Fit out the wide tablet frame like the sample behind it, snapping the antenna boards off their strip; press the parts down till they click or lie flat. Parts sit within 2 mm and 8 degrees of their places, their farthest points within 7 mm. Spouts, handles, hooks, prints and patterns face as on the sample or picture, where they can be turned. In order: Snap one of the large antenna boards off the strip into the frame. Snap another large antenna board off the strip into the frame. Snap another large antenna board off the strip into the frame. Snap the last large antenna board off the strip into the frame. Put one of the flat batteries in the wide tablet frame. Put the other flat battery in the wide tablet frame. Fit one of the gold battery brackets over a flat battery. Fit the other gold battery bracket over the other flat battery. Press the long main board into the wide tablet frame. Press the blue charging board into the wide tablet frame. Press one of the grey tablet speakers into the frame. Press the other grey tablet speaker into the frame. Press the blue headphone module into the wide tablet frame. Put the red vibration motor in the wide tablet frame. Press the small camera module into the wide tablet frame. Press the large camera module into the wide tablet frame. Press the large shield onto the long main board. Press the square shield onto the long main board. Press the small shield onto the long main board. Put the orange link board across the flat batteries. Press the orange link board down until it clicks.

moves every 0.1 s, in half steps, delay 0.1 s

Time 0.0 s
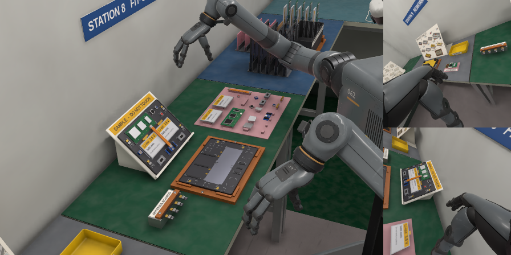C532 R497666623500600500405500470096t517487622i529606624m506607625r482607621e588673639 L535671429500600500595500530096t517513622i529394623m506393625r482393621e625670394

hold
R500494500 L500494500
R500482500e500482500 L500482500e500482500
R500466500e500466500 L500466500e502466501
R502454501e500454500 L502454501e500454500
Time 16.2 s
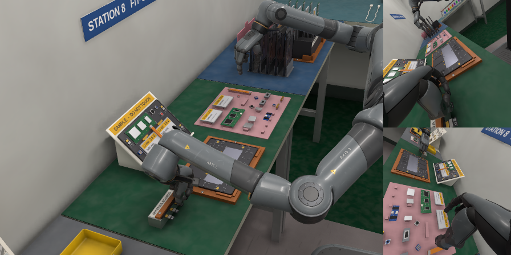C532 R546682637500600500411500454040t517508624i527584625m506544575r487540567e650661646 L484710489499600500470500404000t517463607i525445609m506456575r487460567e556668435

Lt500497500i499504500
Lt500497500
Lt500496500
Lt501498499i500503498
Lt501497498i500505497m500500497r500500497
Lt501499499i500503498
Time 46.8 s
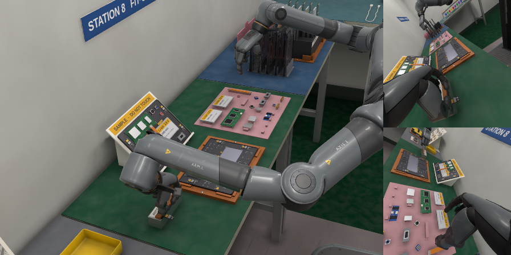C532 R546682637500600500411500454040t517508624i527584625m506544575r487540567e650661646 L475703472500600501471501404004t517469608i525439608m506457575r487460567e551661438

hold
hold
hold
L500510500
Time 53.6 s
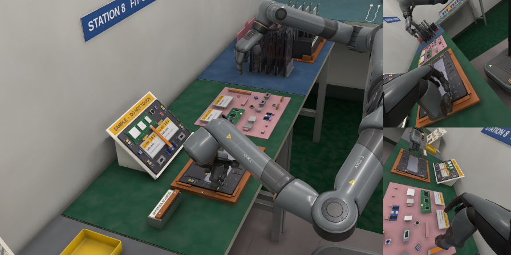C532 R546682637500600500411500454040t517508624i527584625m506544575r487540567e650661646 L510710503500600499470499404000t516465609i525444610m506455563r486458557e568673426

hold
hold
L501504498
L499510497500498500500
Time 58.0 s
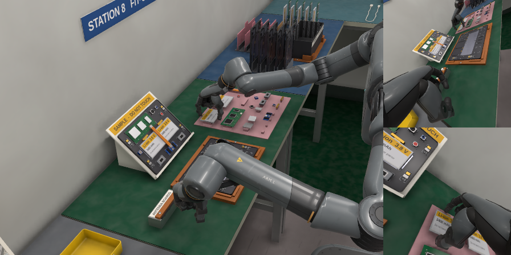C532 R509712605500600500417500555040t517508624i527584625m506544575r487540567e613681623 L492700461500600500542500409009t517472607i526436609m506456574r487460566e583664411

R500506500
hold
R500500500
Rt500502500i500498500
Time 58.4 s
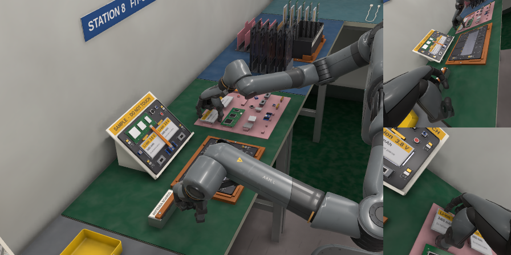C532 R509714605500600500417500555040t517508624i527584625m506544575r487540567e614682623 L492700461500600500542500409009t517472607i526436609m506456574r487460566e583664411

Rt500504500i500496500
hold
Rt500504500i500496500
Rt500498500i500499500
Rt500502500i500496499m500500499r500500499
Rt500506500i499493499m500500497r500500497
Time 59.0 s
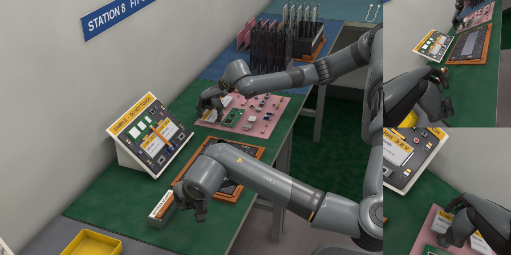C532 R509714605500600500417500555036t517510624i527581625m506544575r487540567e614682623 L492700461500600500542500409009t517472607i526436609m506456574r487460566e583664411

Rt500510500i499490499
Rm500500497r500500497
Rt501512499i499489499m500500497r500500497
Rm500500497r500500497
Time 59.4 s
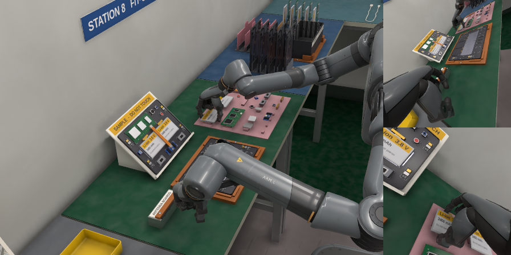C532 R509714605500600500417500555033t516511624i526579625m506544572r487540564e614682623 L492700461500600500542500409009t517472607i526436609m506456574r487460566e583664411

Rm500500497r500500497
Rt502511499m500500497r500500497
R500496500
R501482498m500500497r500501497
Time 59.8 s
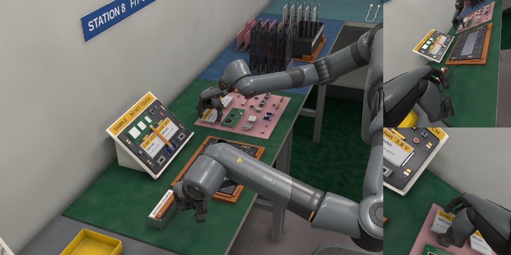C532 R509714605500600500417500555033t516512624i526579625m506544568r487540560e614682623 L492700461500600500542500409009t517472607i526436609m506456574r487460566e583664411

R500466491
R500456461m500500497r500501498
R502456426e468494479
R502470398m500501498r500501499e460498467
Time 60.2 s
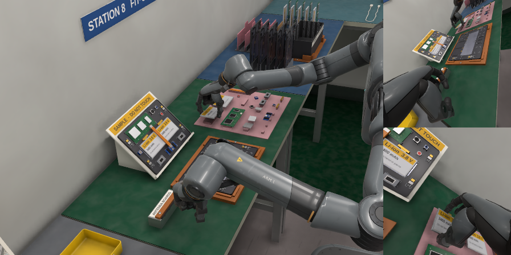C532 R509706599500600500416500555033t516512624i526579625m506544565r487541557e611681622 L492700461500600500542500409009t517472607i526436609m506456574r487460566e583664411

R500486382e456504452 L501500498
R501494376e454506442
R502496378e455502438
R503496376e458500433
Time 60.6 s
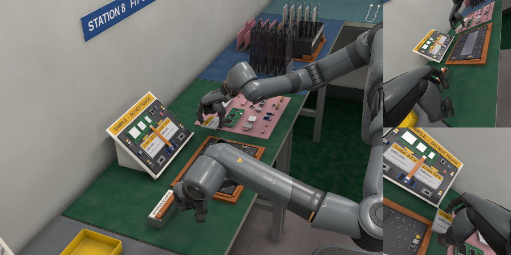C532 R509703574500600500417500555033t516512624i526579625m506545564r486542557e602681613 L492700461500600500542500409009t517472607i526436609m506456574r487460566e583664411

R503496376e458496428
R503496376e451478439
R502494378e443452455
R501494380e438432457 L499498502
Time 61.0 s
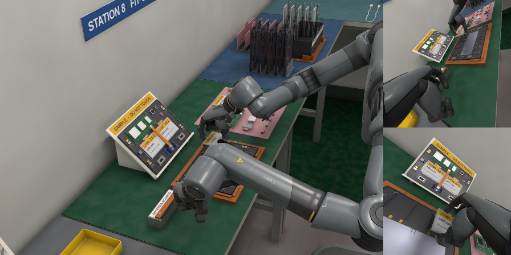C532 R510702546500600500417500555033t516512624i526579625m506545563r486542557e592679598 L492700461500600500542500409009t517472607i526436609m506456574r487460566e583664411

R501498384e441426450
R501506400e455436449
R501514419e469454451
R500522452e486478467
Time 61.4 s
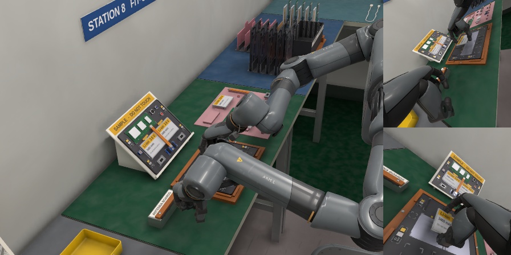C532 R510703522500600501417500555033t516512624i526579625m506545563r486542557e580665587 L492700461500600500542500409009t517472607i526436609m506456574r487460566e583664411

R502524481e498498486
R502516496t503511499r500501500
hold
hold
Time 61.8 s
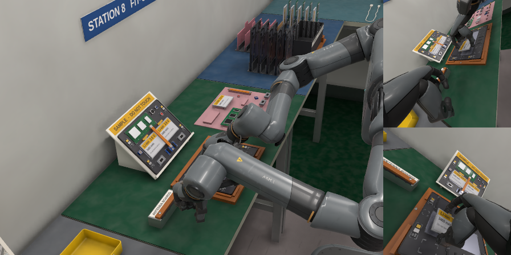C532 R510708518500600500416500555034t517512624i526579625m506545563r486543557e579662583 L492699461500600500542500409009t517472607i526436609m506456574r487460566e583664411

hold
R498506499500502500500
R499512497501502498500
R500512496
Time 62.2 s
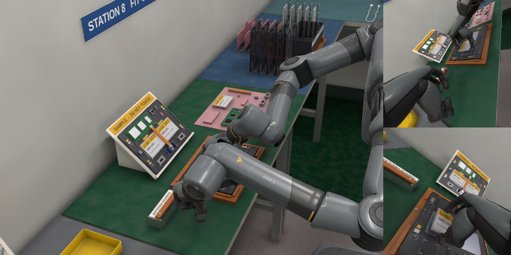C532 R510708518500600500417500556034t517512624i526579625m506545563r486543557e579663582 L492700461500600500542500409009t517472607i526436609m506456574r487460566e583664411

R500512496501500498500 L501500498
R499510497
R500506500501500498500
R501504503 L501500503
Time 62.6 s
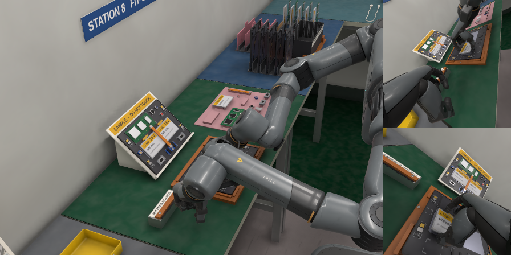C532 R510711517502600501417501556034t517512624i526579625m506545563r486543557e579663580 L492700461500600500542500409009t517472607i526436609m506456574r487460566e583664411

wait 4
R500500500500500500500
hold
hold
hold
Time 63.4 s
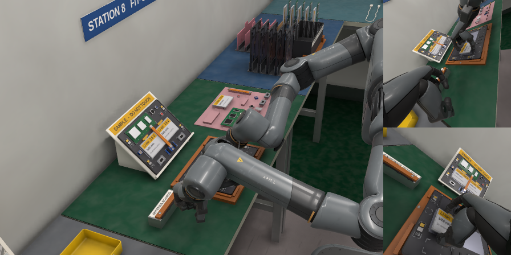C532 R510711517501600501417501556034t517512624i526579625m506545563r486543557e579663580 L492700461500600500542500409009t517472607i526436609m506456574r487460566e583664411

Rt500507499i499493499
Rt500501500i500499500
Rt500499500i500501500
R500502500501502498500t500499500i500502500
Rt500498500i500502500
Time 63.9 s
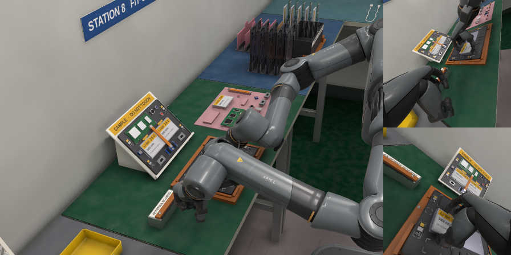C532 R510711517502600501417501556036t517510624i527580625m506545563r486543557e579663580 L492700461500600500542500409009t517472607i526436609m506456574r487460566e583664411

Rt500497500i500503500
Rt501496500i501504500
Rt501498500i501505500
hold
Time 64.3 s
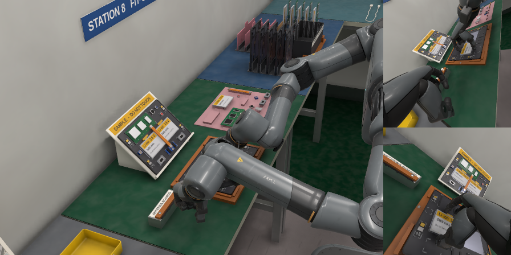C532 R510711517502600502417501556041t517507624i527583625m506545563r486543557e579663580 L492700461500600500542500409009t517472607i526436609m506456574r487460566e583664411

Ri500504500
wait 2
R501494503
R500476504
R503462519t500501500i500499500m500499504r500499503
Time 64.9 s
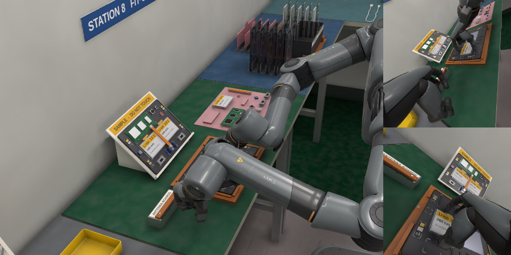C532 R510711517502600502417501556042t518507623i527586625m506545563r486543557e579663580 L492700461500600500542500409009t517472607i526436609m506456574r487460566e583664411

R508458556m500499507r500499505e497472566
R511466593499498502500t499501500m500498507r500499505e499452605
R514482616i500499500m500500507r500499505e515460618
R517494628m500500505r500499505e534486614
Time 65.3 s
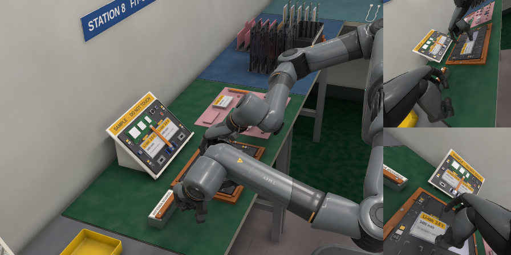C532 R511703528501600501417500556040t518508623i527585625m506544569r487542561e578657593 L492700461500600500542500409009t517472607i526436609m506456574r487460566e583664411

R517500628r500499504e549498607
R515500627r500499503e556496600
R517500628m500500501e563492594
R517500628e570498584
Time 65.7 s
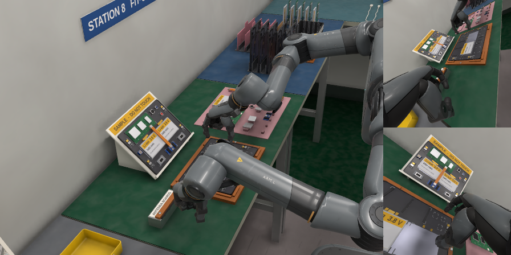C532 R515702556501600501417500556040t517508623i527585625m506544574r487541566e588655617 L492700461500600500542500409009t517472607i526436609m506456574r487460566e583664411

R515500627
R516502626500500500500
R516500626
R515500627
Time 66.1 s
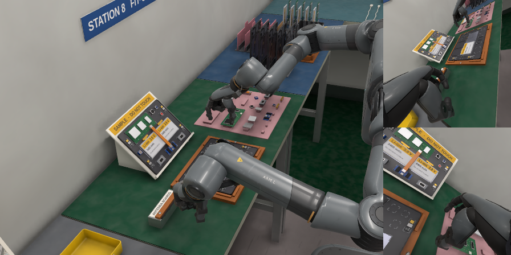C532 R518702584501600501417500555040t517508623i527585625m506544575r487540567e604654634 L492700461500600500542500409009t517472607i526436609m506456574r487460566e583664411

R515500627e577468548
R517500628499500502500e574464540
R516500626e568468530
R516502621
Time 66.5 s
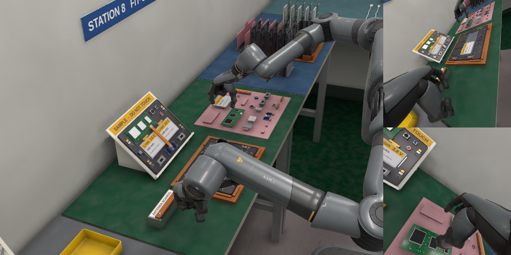C532 R521702612500600500417500555040t517508623i527585625m506544575r487540567e621648645 L492700461500600500542500409009t517472607i526436609m506456574r487460566e583664411

R514504607
R510510586
R506520555
R505520528
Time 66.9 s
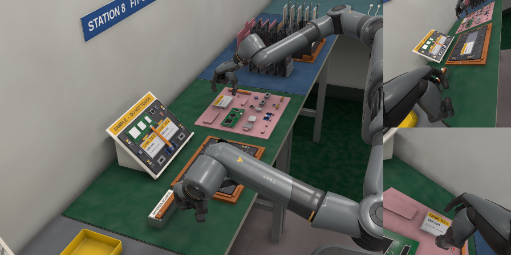C532 R524704636500600500417500555040t517508623i527585625m506544575r487540567e632643649 L492700461500600500542500409009t517472607i526436609m506456574r487460566e583664411

R502512510
hold
hold
hold
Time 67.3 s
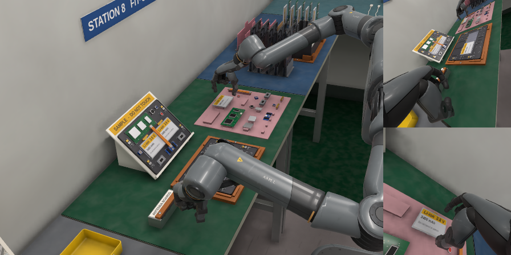C532 R525706640500600500417500555040t517508623i527585625m506544575r487540567e633644649 L492700461500600500542500409009t517472607i526436609m506456574r487460566e583664411

hold
R501510498
R501522498
R501528498
R500524500
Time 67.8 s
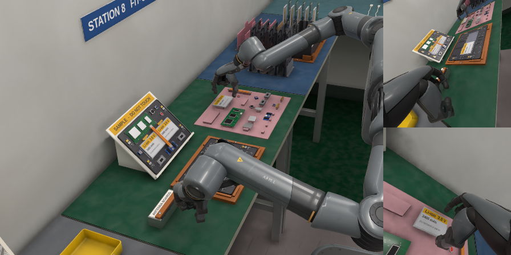C532 R525709639500600500417500555040t517508623i527585625m506544575r487540567e633645649 L492700461500600500542500409009t517472607i526436609m506456574r487460566e583664411

R500520500
R500516500
R500510500
R500506500
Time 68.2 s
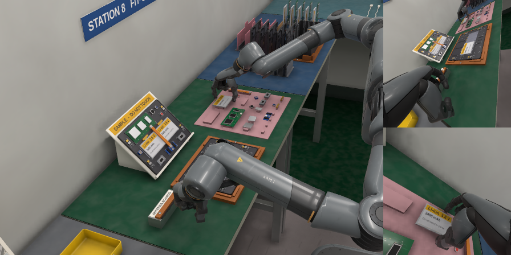C532 R525713639500600500417500555040t517508623i527585625m506544575r487540567e633647648 L492700461500600500542500409009t517472607i526436609m506456574r487460566e583664411

hold
hold
Rt500501500i500497500
Rt500504500i499495500
hold
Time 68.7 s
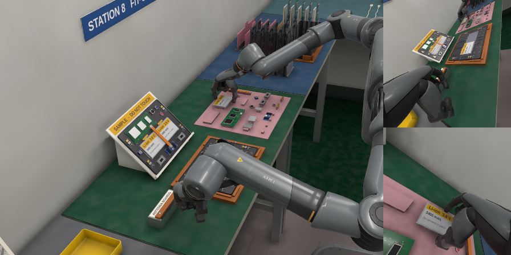C532 R525714639500600500417500555040t517508623i527584625m506544575r487540567e632648648 L492700461500600500542500409009t517472607i526436609m506456574r487460566e583664411

Ri500495500
Rt500499500i499495500
Rt500502500i500497500
Rt501507500i500494499m500500497r500500498
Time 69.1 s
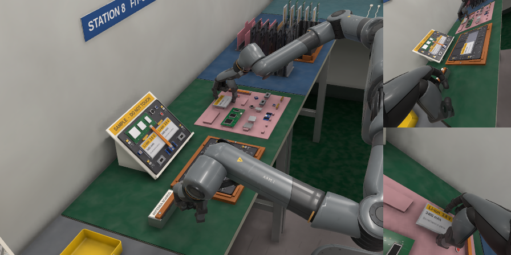C532 R525714639500600500417500555036t517509624i526579625m506544575r487540567e632648648 L492700461500600500542500409009t517472607i526436609m506456574r487460566e583664411

Rt501512500i499492499r500500497
Rm500500497
Rt501512499i499490499m500500497r500500497
Ri499489499m500500497r500500497
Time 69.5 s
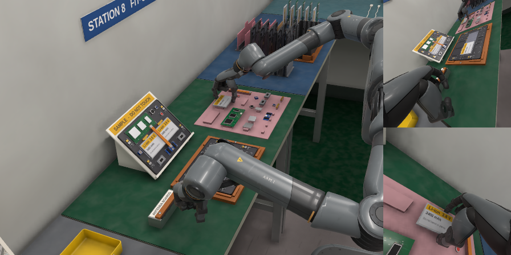C532 R525714639500600500417500555033t516512624i526579625m506544571r487540564e632648648 L492700461500600500542500409009t517472607i526436609m506456574r487460566e583664411

Rm500500497
Rm500500497r500500497
R501498498
R501482498m500500497r500500497
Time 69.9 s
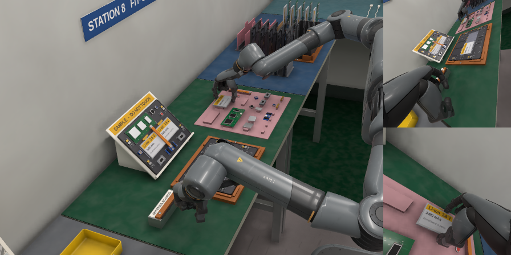C532 R525714639500600500417500555033t516512624i526579625m506544568r487540560e632648648 L492700461500600500542500409009t517472607i526436609m506456574r487460566e583664411

R500462491
R499454458m500500497r500501498e495480502
R499454419e481488498
R499470390e467506492
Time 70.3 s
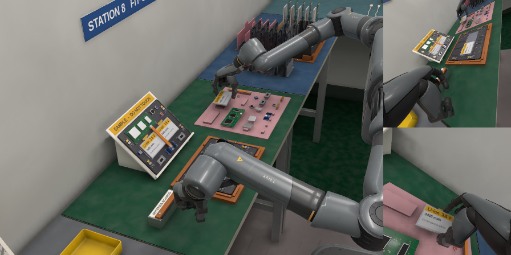C532 R525706633500600500417500555033t516512624i526579625m506544565r487541558e632645648 L492700461500600500542500409009t517472607i526436609m506456574r487460566e583664411

R498488377m500501499r500501499e455524484
R498496372e443530477
R498498372e438530472 L500500500
R498498372498500499500e432530465
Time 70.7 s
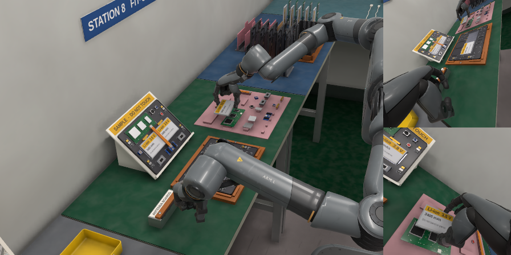C532 R525703606500600501417500555033t516512624i526579625m506545564r487542557e623649645 L492700461500600500542500409009t517472607i526436609m506456574r487460566e583664411

R498496372e427528457
R498498372e423526446
R498498372e423526437
R498500372e426526430
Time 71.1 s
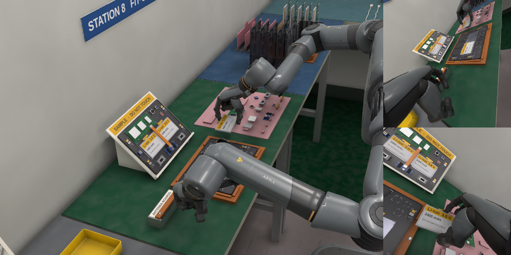C532 R524703578500600500417500556033t516512624i526579625m506545564r487542557e607655636 L492700461500600500542500409009t517472607i526436609m506456574r487460566e583664411

R499500375e430520425
R499506390e442516428
R501516410e458516437
R500524445e479514460
